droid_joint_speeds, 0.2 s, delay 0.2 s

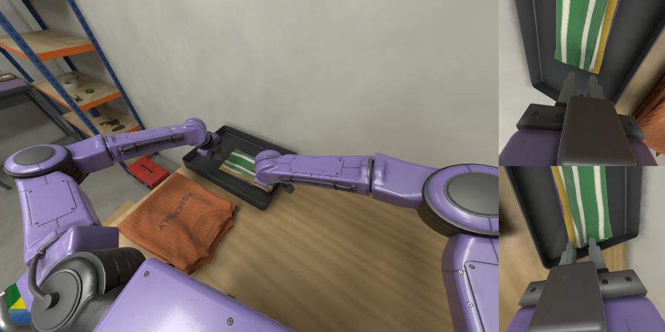R joints 111 -2 63 88 -83 -63 32, 526 127 929, 49 17 -85, 87 -16 47, 27. L joints 111 73 60 106 -82 -62 -47, 571 350 929, 47 -9 -88, -87 16 -47, 27. Torso joints 731. Base. Head 22 48. Camera 123 30 1446, 62 25 -74, 37 -93 0

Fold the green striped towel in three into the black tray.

[0.04, 0.01, 0.02, 0.03, 0.03, -0.02, 0.01, 0.71, 0.04, 0.03, 0.01, 0.03, 0.03, -0.06, 0.01, 0.71, 0.001, 0.000, 0.000, 0.00, 0.00, 0.00]
